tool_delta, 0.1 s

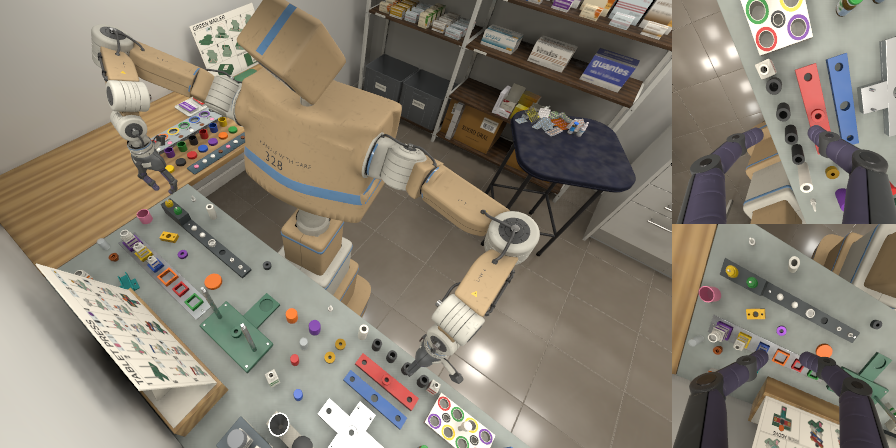R -497 779 708, 0 100 0, 97 0 -24, 32, tips 0 -25 146, 0 24 146. L 263 930 246, 0 100 1, -81 1 -58, 46, tips 0 33 146, 0 -30 147. Base. Camera 1081, 3 80 60, 100 -4 0

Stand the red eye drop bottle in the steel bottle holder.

R500500500499501500499t500500500i500500500 L547484540499501481462t500488497i500519494 B500500500
